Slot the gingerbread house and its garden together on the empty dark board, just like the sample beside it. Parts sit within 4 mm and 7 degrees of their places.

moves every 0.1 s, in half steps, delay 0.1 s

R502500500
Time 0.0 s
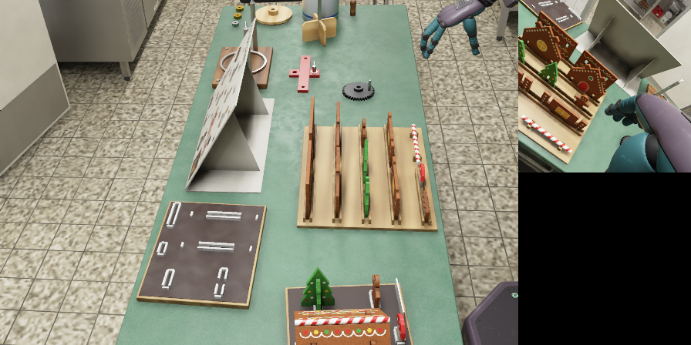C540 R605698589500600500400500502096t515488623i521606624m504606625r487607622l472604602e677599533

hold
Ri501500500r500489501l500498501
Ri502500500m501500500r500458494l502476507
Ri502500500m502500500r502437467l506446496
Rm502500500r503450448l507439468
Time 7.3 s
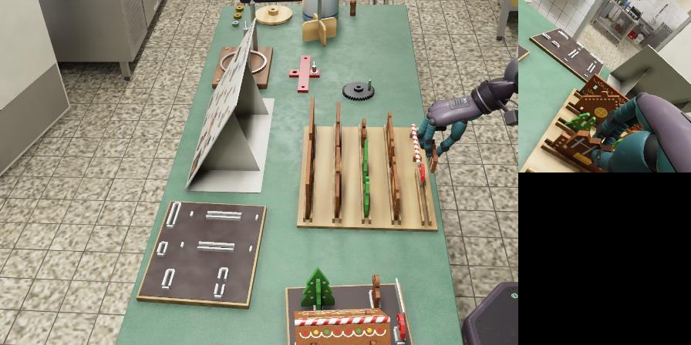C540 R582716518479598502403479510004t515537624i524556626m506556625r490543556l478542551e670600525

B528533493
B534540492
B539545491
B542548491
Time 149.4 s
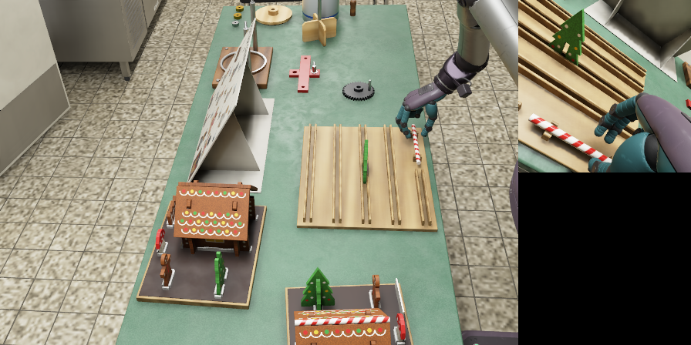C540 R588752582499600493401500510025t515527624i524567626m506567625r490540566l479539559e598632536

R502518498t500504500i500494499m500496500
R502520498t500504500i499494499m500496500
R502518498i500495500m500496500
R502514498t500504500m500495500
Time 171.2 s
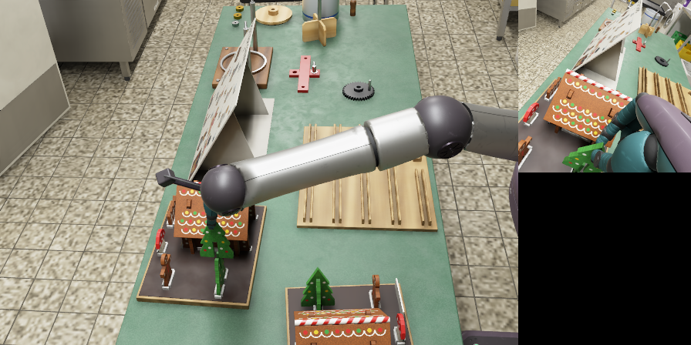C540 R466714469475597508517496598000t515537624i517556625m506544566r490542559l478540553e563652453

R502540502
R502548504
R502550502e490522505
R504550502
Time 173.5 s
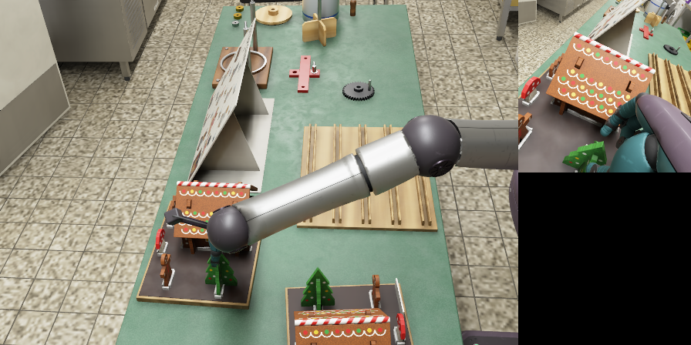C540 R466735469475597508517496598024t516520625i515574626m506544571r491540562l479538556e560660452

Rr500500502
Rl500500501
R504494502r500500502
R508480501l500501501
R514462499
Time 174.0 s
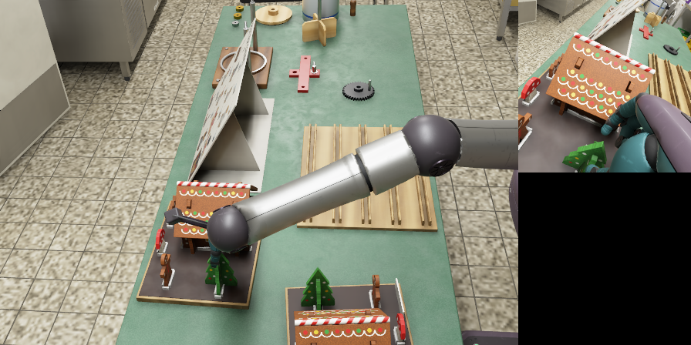C540 R467735469475597508517496598025t515519625i515575626m506543574r491540565l479538558e560660452

R530436500l500501501
R548418501
R564408504
R573406505
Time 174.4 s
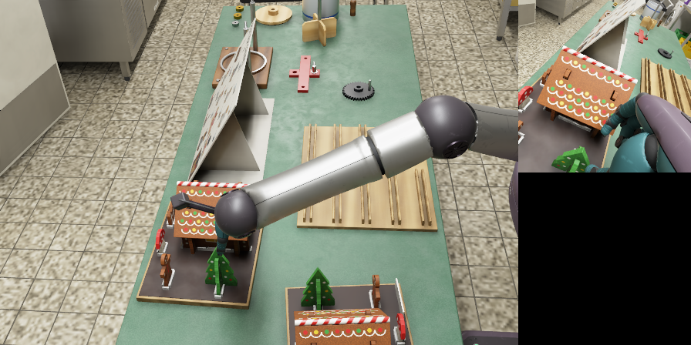C540 R472724469475596508517496598025t515519625i515575626m506543574r491540566l479539559e565651452

R573410507
R569414505
R557430506
R544448505
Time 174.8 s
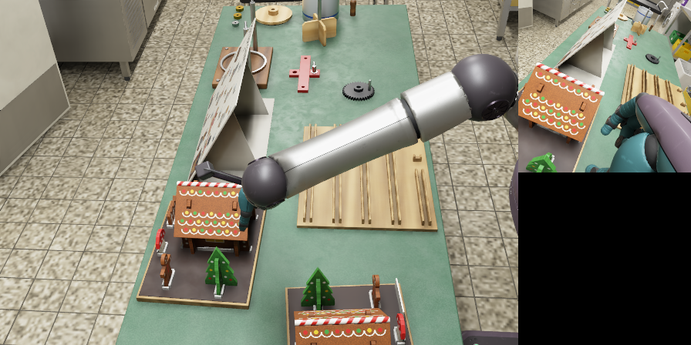C540 R484709469475596508517497598025t515519625i515575626m506543574r491540566l479539560e576633451

R526472504
hold
R504496502
hold
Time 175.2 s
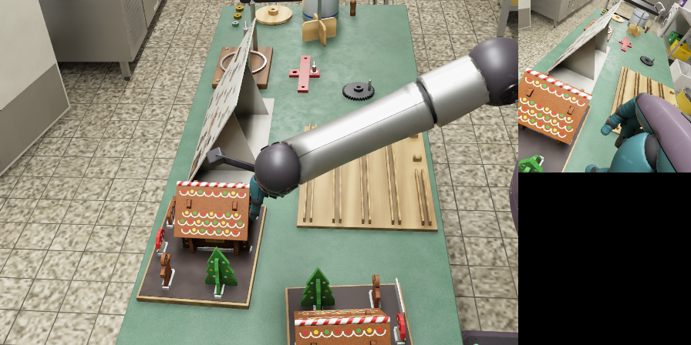C540 R488704470475597508517496598025t515519625i515575626m506543574r491540566l479539560e581627452

hold
hold
hold
hold
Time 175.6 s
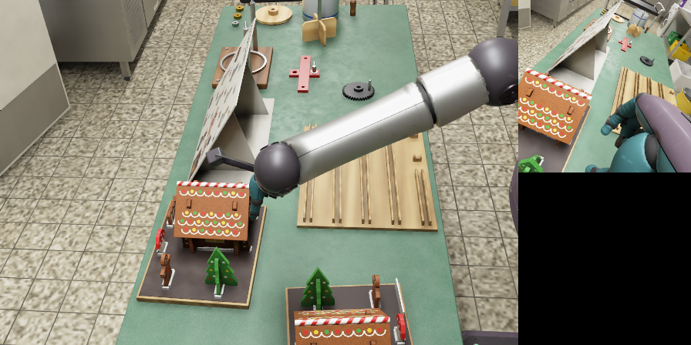C540 R488704470475597508517496598025t515519625i515575626m506543574r491540566l479539560e581627452

hold
hold
hold
hold
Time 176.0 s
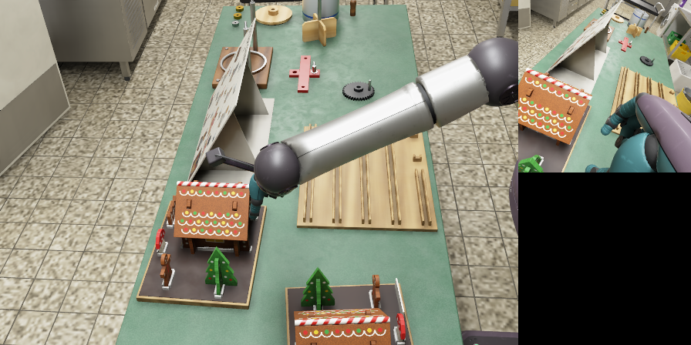C540 R488704470475597508517496598025t515519625i515575626m506543574r491540566l479539560e581627452

done
